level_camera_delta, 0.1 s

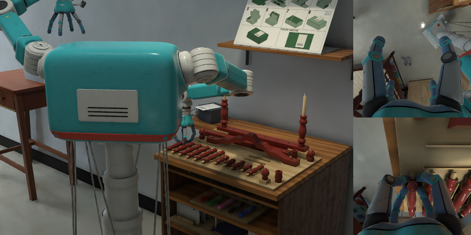R 28 717 1952, -1 100 -1, 6 -1 -100, 27, tips 0 -17 123, 20 0 123, 0 23 123, -20 0 123. L -464 242 2003, 0 100 0, 99 0 -11, 126, tips 0 73 123, 73 0 123, 0 -73 123, -73 0 123. Base. Camera 746, 0 30 95, 100 1 0

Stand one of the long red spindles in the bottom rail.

R501499500500500499484t500514494i479500490m500477489r520500491 L500500501 B500500500
